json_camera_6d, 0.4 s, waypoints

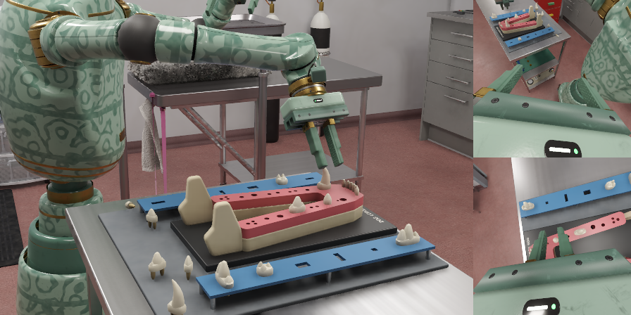R 166 5 1161, 25 93 -27, -92 14 -38, 22. L -19 -398 1748, -23 78 -59, -95 -3 32, 110. Base. Camera 531, 1 -95 -32
{"right": {"position": [0.166, 0.005, 1.161], "rotation": [0.314, -0.342, -0.886, -0.916, 0.137, -0.378], "gripper": 0.022}, "left": {"position": [-0.019, -0.398, 1.748], "rotation": [-0.236, -0.630, -0.740, -0.945, -0.028, 0.325], "gripper": 0.110}, "base": [0.000, 0.000, 0.000]}

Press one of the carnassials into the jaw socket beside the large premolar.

{"right": {"position": [0.167, 0.005, 1.162], "rotation": [0.315, -0.341, -0.886, -0.916, 0.137, -0.378], "gripper": 0.022}, "left": {"position": [-0.018, -0.398, 1.748], "rotation": [-0.235, -0.631, -0.740, -0.945, -0.028, 0.325], "gripper": 0.110}, "base": [0.016, 0.006, -0.018]}
